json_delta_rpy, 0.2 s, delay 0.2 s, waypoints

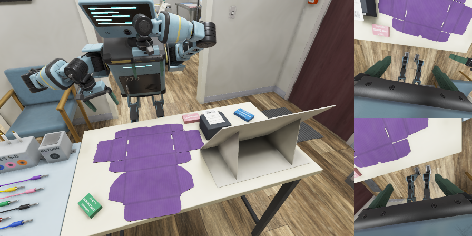R 442 -162 134, -10 27 -96, -5 -96 -27, 110. L 426 70 269, 0 0 -100, 0 -100 0, 110. Base. Camera 1202 92 618, -77 10 -62, 15 99 -2

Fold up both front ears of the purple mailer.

{"right": {"position": {"x": 6.1, "y": 22.3, "z": 7.8}, "rotation": {"roll": -5.6, "pitch": -4.0, "yaw": 1.5}}, "left": {"position": {"x": 0.0, "y": 0.0, "z": 0.1}}, "base": {"forward": 0.4, "left": 0.1, "turn_left": 0.1}}
